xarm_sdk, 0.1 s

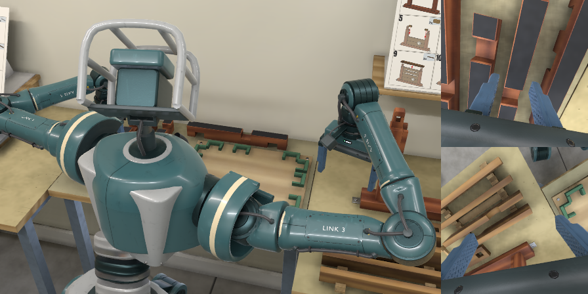R 309 -333 233, 0 0 -100, 0 100 0, 110. L 285 420 60, 1 -1 -100, -33 94 -1, 44. Base. Camera -558 -625 948, 65 48 -58, 58 -81 -2
right.set_servo_cartesian([309.5, -333.0, 233.1, 179.9, 0.0, -179.9])
right.set_gripper_position(850)
left.set_servo_cartesian([284.6, 419.6, 60.0, -179.4, 0.3, -160.6])
left.set_gripper_position(337)
base.move(0.0, 0.0, 0.0)

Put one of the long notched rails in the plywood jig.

right.set_servo_cartesian([309.7, -332.9, 233.1, 180.0, 0.0, -180.0])
left.set_servo_cartesian([284.8, 420.3, 58.0, -179.4, 0.3, -160.3])
base.move(-0.1, 0.0, 0.0)
